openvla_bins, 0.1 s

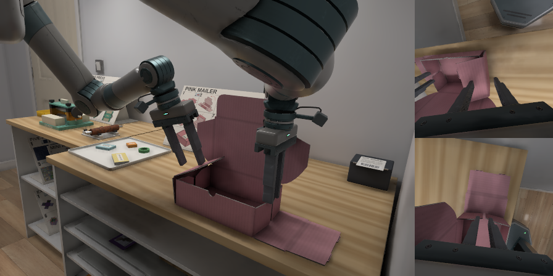R 152 135 666, -3 96 26, -59 19 -78, 25. L -46 62 793, 32 90 30, -79 8 61, 59. Base. Camera 375, 4 -96 -26

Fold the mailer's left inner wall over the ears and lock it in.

128 128 128 128 128 128 52 132 133 126 131 127 131 128 128 128 128
